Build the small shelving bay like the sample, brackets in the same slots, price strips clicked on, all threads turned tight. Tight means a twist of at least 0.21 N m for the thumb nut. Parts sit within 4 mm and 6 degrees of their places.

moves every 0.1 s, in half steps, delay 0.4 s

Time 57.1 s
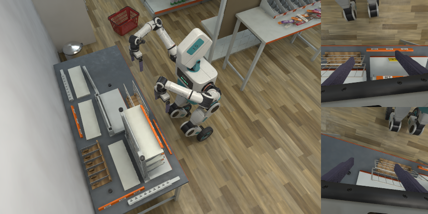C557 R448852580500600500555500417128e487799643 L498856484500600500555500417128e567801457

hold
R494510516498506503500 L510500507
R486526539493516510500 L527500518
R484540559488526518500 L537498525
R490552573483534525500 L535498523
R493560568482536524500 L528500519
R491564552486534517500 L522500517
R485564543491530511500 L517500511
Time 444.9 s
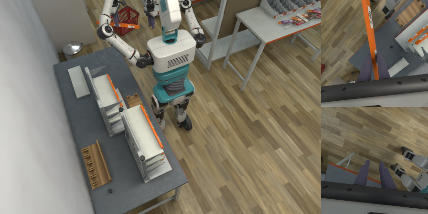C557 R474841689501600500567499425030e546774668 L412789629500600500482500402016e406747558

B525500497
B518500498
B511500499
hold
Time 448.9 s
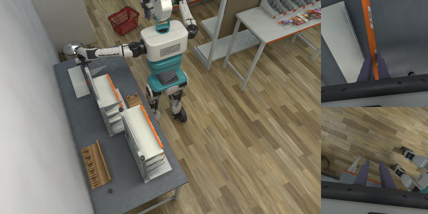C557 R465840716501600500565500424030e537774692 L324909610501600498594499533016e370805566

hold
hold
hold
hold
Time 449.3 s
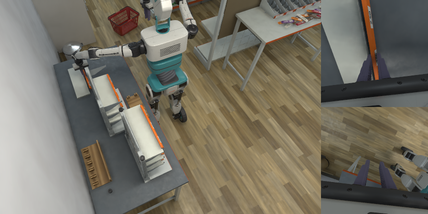C557 R465840716501600500565500424030e537774692 L318917607502600501590498542016e370811572

L498500496
L493502496
L492502494
L492502494
L492502494502500501500
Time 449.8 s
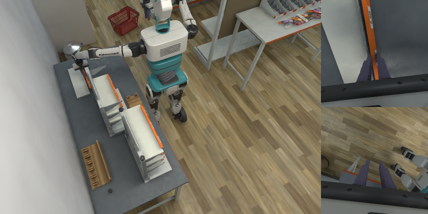C557 R465840715501600500565500424030e537774692 L318917607502600501591498542016e370810572

L490502493
L490504493
L493506496501498498500
L497508498
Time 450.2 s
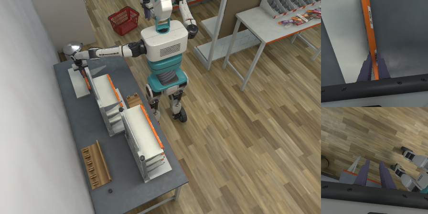C557 R465840715501600500565500424030e537774692 L316917606502600501591498542016e370812573

L498510499500500500500
L499512502
L500512500
L500510500
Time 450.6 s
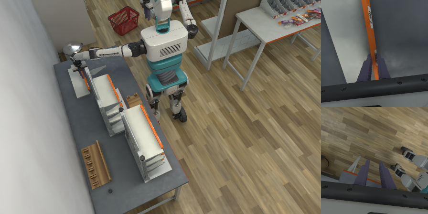C557 R465840715501600500565500424030e537774692 L314918605503600502590497543016e371813574

L500510500
L500512500
L500512500
L498512499
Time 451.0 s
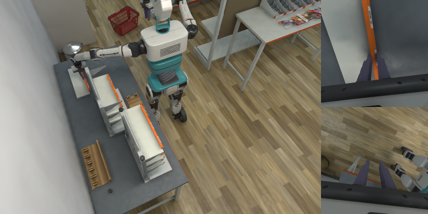C557 R465840715501600500565500424030e537774692 L314921605502600502590497543016e371815575

L498516499
L498520499
L500522500
L498524499
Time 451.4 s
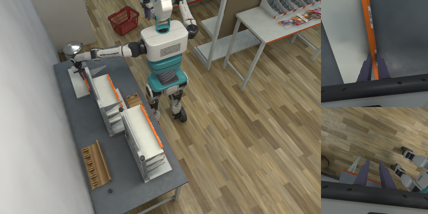C557 R466840715500600500565500424030e537774692 L315922605503600502590496543016e372817577

hold
hold
L500520500
L500500500
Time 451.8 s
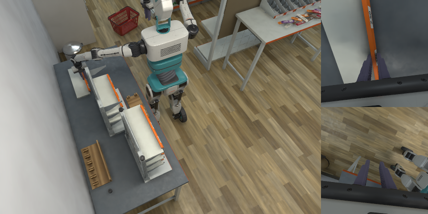C557 R466840715500600500565500424030e537774692 L315923605503600502590497543016e372819578

L499476502498500503500
L501460503
L504450505499502504500
L517440518498506503500
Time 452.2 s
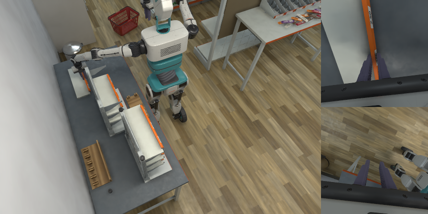C557 R466840715500600500565500424030e537774692 L315923605503600502590497543016e372819578

L529430536497510501500
L541424547498512499500
L548422551498514499500
L551420553498514499500
